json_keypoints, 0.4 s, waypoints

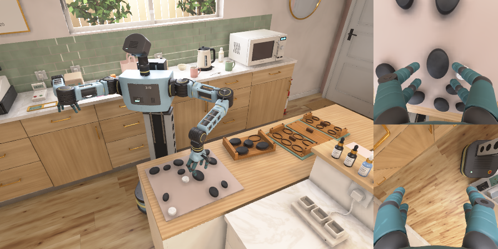R 79 -592 181, 0 0 -100, 0 100 0, 112, tips 19 -66 131, 19 66 131, -19 66 131, -19 -66 131. L 441 367 66, -1 0 -100, 75 -66 -1, 59, tips 19 38 131, 19 -38 131, -19 -38 131, -19 38 131. Base. Camera 1317 476 916, -83 -15 -54, -15 99 -4
{"right": {"points": [79.1, -591.8, 301.1, 78.8, -657.5, 181.0, 78.8, -525.8, 181.2], "thumb": [18.6, -65.8, 131.2], "index": [18.6, 65.7, 131.2], "middle": [-18.6, 65.7, 131.2], "ring": [-18.6, -65.7, 131.2]}, "left": {"points": [441.6, 366.7, 185.9, 470.2, 340.6, 65.6, 410.9, 393.1, 66.2], "thumb": [18.9, 37.7, 130.7], "index": [18.6, -37.8, 130.8], "middle": [-18.6, -37.7, 130.9], "ring": [-18.6, 37.7, 131.1]}, "base": [0.0, 0.0, 0.000]}

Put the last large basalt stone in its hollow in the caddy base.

{"right": {"points": [78.6, -591.7, 301.2, 78.3, -657.4, 181.1, 78.3, -525.7, 181.3]}, "left": {"points": [446.9, 368.0, 149.1, 476.0, 340.8, 29.1, 417.8, 394.6, 29.0], "thumb": [18.9, 37.1, 130.8], "index": [18.6, -37.7, 130.8], "middle": [-18.6, -38.3, 131.0], "ring": [-18.6, 37.9, 131.1]}, "base": [0.0, 0.1, 0.000]}
